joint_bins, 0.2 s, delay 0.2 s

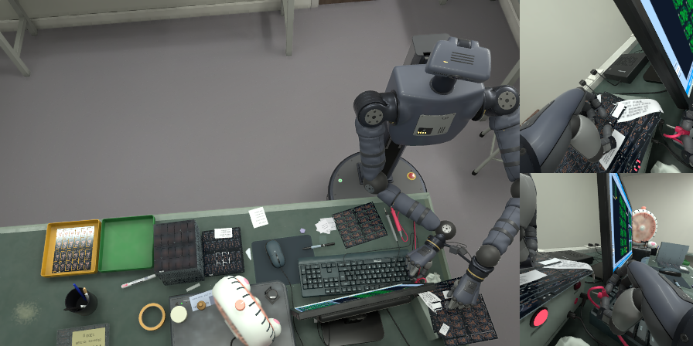R joints 25 -6 -48 73 119 95 -62, 600 -78 816, 67 -24 -70, 22 -84 50, 1, tips 18 34 107, 19 55 108, 6 45 63, -10 43 56, -22 42 51. L joints 58 18 -61 73 47 -47 22, 687 2 880, 13 -22 -97, -86 46 -22, 6, tips 18 -32 106, 18 -62 108, 6 -43 74, -10 -40 66, -22 -39 60. Torso joints 679. Base. Camera 954 -620 2531, -44 0 -90, 5 100 -3

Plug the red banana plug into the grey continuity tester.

131 129 124 124 132 128 132 0 128 128 128 128 128 128 128 128 128 128 128 128 128 128 128 128 128 128 128 128 128 128 16 128 128 128 128 128 128 128 128 128 128 128 128 128 128 128 129 128 128 128
